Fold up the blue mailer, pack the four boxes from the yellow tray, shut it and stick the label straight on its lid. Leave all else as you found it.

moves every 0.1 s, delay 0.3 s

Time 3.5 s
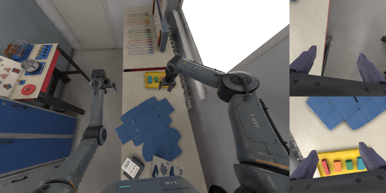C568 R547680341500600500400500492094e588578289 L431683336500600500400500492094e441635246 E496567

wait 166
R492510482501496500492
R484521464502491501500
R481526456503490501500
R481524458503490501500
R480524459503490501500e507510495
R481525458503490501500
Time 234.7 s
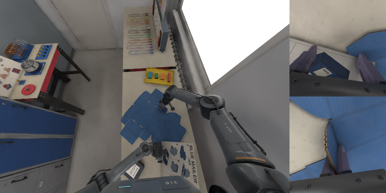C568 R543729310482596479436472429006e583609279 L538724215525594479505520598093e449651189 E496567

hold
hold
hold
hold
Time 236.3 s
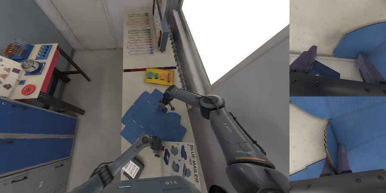C568 R543729310482596479436473428007e583609279 L537726223524594477528515595093e452651197 E496567

L509504493
L506504494498499501500
hold
hold
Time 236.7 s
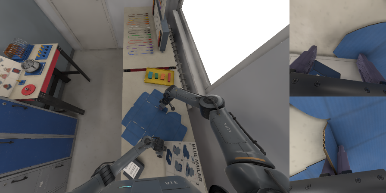C568 R543729310483596479437473428007e583609279 L541726222525595479524516596093e453651197 E496567

hold
hold
hold
hold
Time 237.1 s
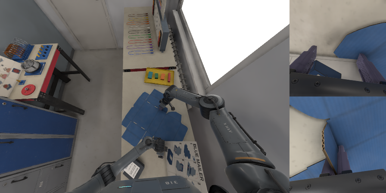C568 R543729310483596479437473428007e583609279 L542726222525595479523516596093e454651197 E496567

L499504496
L499504493
L499504490
L499504488
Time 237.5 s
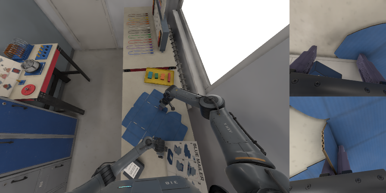C567 R536730311482596479437473428007e576610280 L535728223525595479523516596093e447652199 E496567

L499504487
L499504486497501501500
L499504487
L498505486
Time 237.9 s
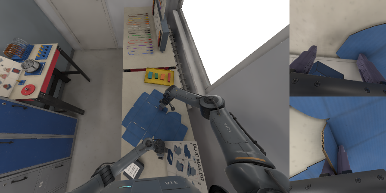C567 R536730311482596479436473428007e576610280 L535728221524595479523515596094e446652198 E496567

L498505487
L498505486
L498505486
L498505485
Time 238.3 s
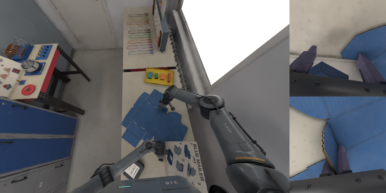C568 R543729310482596479437473428007e583609279 L542726217524595479523515596094e452651196 E496567

L498506486
L498506486
L498506487
L498506487
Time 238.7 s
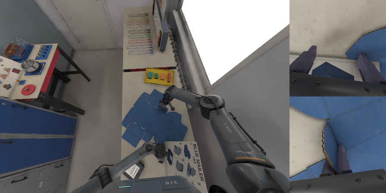C567 R536730311482596479436473428007e576610280 L535728215524595479523515596094e444652196 E496567

L499506487
L499507487
L499506488
L498506488
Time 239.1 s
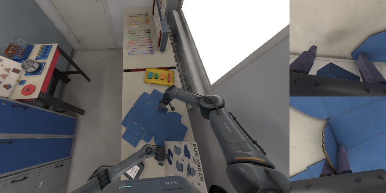C567 R536730311482596479437473428007e575610280 L534728212524595480523515596094e442652195 E496567

L499507489
L499507488
L499507487
L498507487
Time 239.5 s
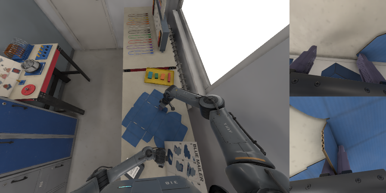C568 R543729310483596479436473428007e583609279 L542726208524595480523514596093e448651193 E496567

L498507487
L499507487
L500506488
L501503491
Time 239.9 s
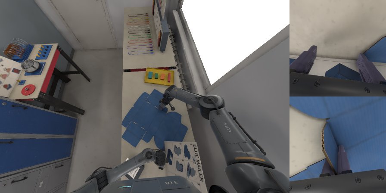C568 R543729310483596479436473428007e582609279 L542726205524595480523514596093e447651192 E496567

hold
hold
hold
L500503493
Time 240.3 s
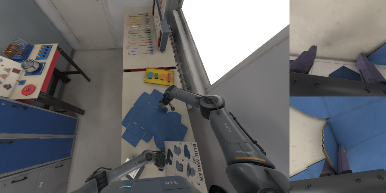C568 R543729310482596479436473428007e583609279 L541727203524595479523515596094e447651191 E496567

hold
hold
hold
L497497494
L494491494
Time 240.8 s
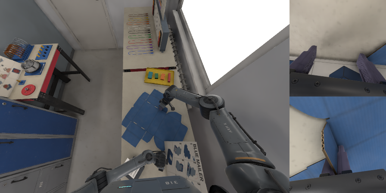C568 R543729310482596479436473428007e582609279 L541727202524595479523515596094e447651191 E496567

L496491498
hold
hold
hold
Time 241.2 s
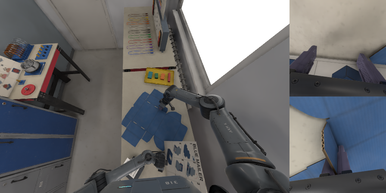C567 R536730311482596480436473428007e576610280 L533727202524595477523517596093e439652191 E496567

hold
hold
hold
hold
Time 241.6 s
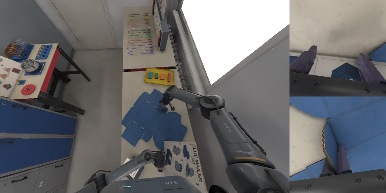C567 R536730311482596479436473428007e576610280 L533726203523594477524518596093e439652190 E496567

hold
hold
hold
hold
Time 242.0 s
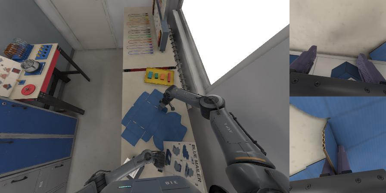C567 R535730311482596479436472428007e576610280 L533726203523594477524518596093e439652190 E496567

hold
hold
hold
hold
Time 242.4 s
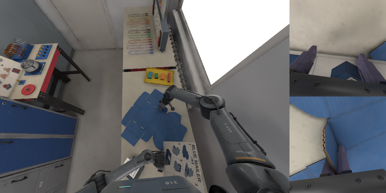C567 R535730311482596479436472428007e576610280 L533726203523594477523518596093e439652190 E496567

hold
hold
hold
hold
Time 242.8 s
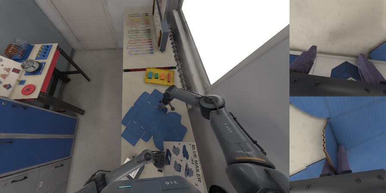C568 R543729310482596479436472428007e583609279 L540725201524594477523517596093e447651188 E496567

hold
hold
hold
hold
hold
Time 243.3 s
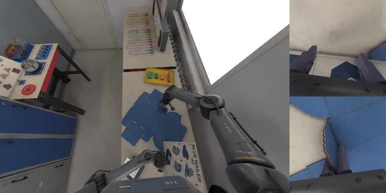C568 R543729310482596479436472428007e583609279 L540725201523594477523518596093e447651188 E496567

hold
hold
hold
hold
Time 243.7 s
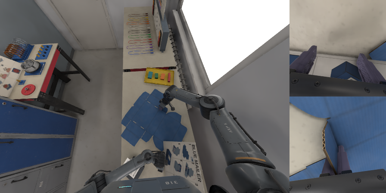C567 R535730311482596479436472428007e576610280 L533726203523594477523518596093e439652190 E496567

hold
hold
hold
hold
hold
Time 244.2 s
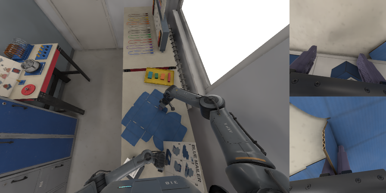C568 R543729310482596479436472428007e583609279 L540725201524594477523518596093e447651188 E496567

hold
hold
hold
L495499515502497500500
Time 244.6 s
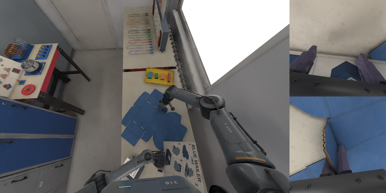C567 R535730311482596479436472428007e576610280 L533726203524594477523518596093e439652190 E496567

L491497530505494499500
L492498536505495499500
L497499532
L502500532501500500500
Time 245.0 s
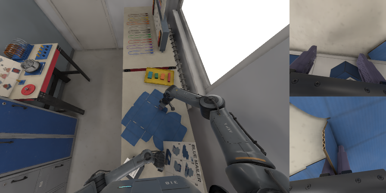C567 R535730311482596479436472428007e576610280 L532726205524595478522516596093e438652191 E496567

L503501531
L505501529501501500500
L505501525
L507501513500500500500
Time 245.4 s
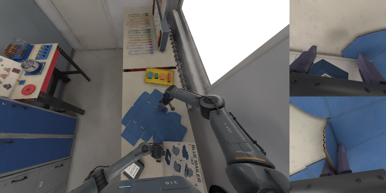C568 R543729310482596479436472428007e583609279 L537724219526595484518512598093e446651194 E496567

L509502503500499500500
L510502497499498500500
L510501498499498500500
L510501497500498501500
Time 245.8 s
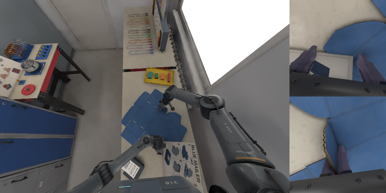C567 R535730311482596479436472429007e576610280 L533726231526595485518511598093e444652201 E496567

L508502497500498501500
L505501498
hold
hold
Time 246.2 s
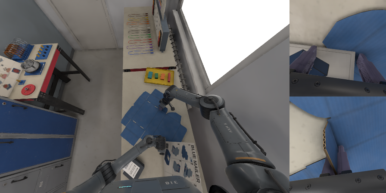C567 R535730311482596479436472429007e576610280 L537727230526595484516512598093e447652202 E496567

hold
hold
hold
hold
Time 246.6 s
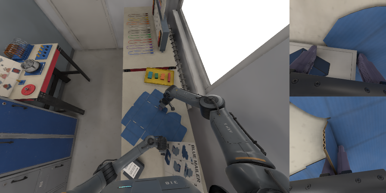C568 R543729310482596479436472428007e583609279 L546725228525595484515512598093e456650200 E496567

L500500497500499500500
L500501495499499500500
R500502499 L500501493
L501501493
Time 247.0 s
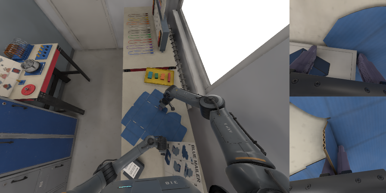C567 R535730311482596479436472428007e576610280 L539727229526595484515512598093e448652202 E496567

L500501492
L500502490499499500500
L500502489
R499501502 L500503488498500500500
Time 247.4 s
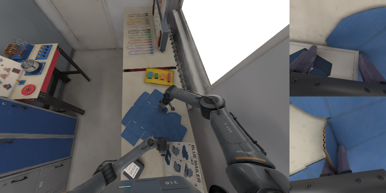C568 R543729309482596479436472428007e583609279 L546725226526595484514513598094e455650199 E496567

L500503486
L500503485498500500500
L500503484
L499503483497500500500
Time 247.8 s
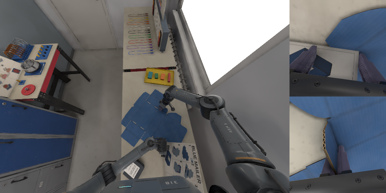C568 R542729308482596478436471429007e583609279 L546725225526595484513513598094e455651199 E496567

R500500508 L499503482
L499503481497500501500
hold
hold
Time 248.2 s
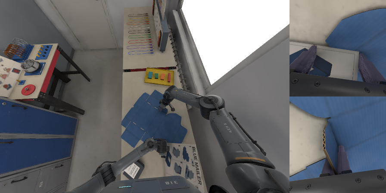C567 R535730309482595476436470429007e576611280 L539727225527595484512513598094e447652200 E496567

L500504485
hold
hold
hold
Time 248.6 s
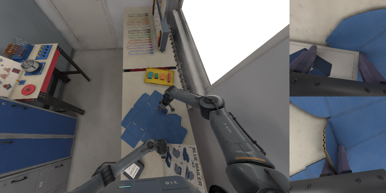C567 R535730308482595475436469429007e576611280 L539727224527595484512513598094e447652199 E496567

hold
hold
hold
hold
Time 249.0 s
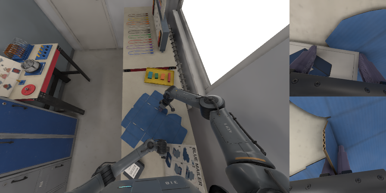C568 R542729306482595475436469429007e583609278 L546725223527595484511513598094e454651198 E496567

hold
hold
hold
hold
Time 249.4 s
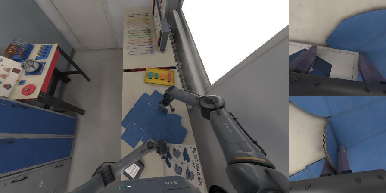C568 R542729306482595475436469429007e583609278 L546725222527595484511513598094e454651198 E496567

hold
hold
hold
hold
